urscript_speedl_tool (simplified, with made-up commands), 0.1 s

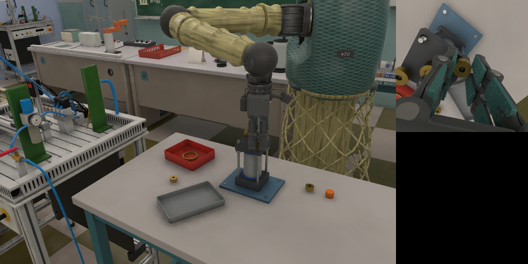R 148 429 833, 0 100 0, -25 0 -97, 24. Base. Camera 607, -2 43 90, 100 5 0

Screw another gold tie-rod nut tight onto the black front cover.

speedl(in_tool([0.000, 0.000, 0.000, 0.00, 0.00, 0.00]), a=5)
rq_move(170)
set_base([0.000, 0.000, 0.01])
